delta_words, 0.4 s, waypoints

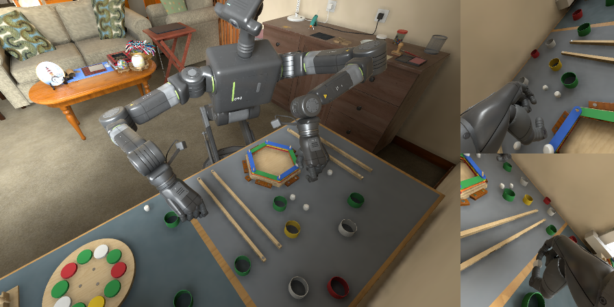R -127 589 343, 0 100 0, 83 0 -55, 5, tips 18 32 106, 19 60 108, 6 45 62, -11 43 56, -22 42 51. L 231 570 472, 0 100 1, -25 0 97, 17, tips 17 -25 107, 17 -69 107, 6 -43 74, -10 -40 66, -21 -39 60. Base. Camera 637, -2 70 71, 100 3 0

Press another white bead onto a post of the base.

R right 113 up 21 away 101 ccw 7 close 5t500504498i501492496m500499501r500500500l500500500 L left 2 down 13 near 53 cw 26 open 1t499500500i500500500m500500500r500500500l501501500 B500500500
